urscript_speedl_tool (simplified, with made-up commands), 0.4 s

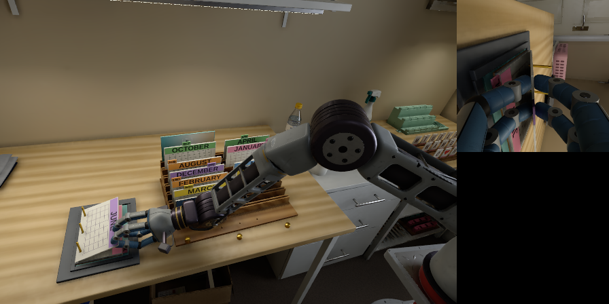R -229 603 421, -94 28 -20, -27 -96 -8, 0, tips 18 -7 146, 18 7 147, -18 8 147, -18 -7 146. Base. Camera 1458, 6 58 81, 100 -10 0

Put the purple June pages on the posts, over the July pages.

speedl(in_tool([0.000, 0.000, 0.000, 0.00, 0.00, 0.00]), a=5)
rq_move(239)
set_thumb([0.000, -0.014, 0.001])
set_index([0.000, 0.016, -0.003])
set_middle([0.000, 0.017, -0.002])
set_ring([0.000, -0.019, 0.001])
set_base([0.000, 0.000, 0.000])
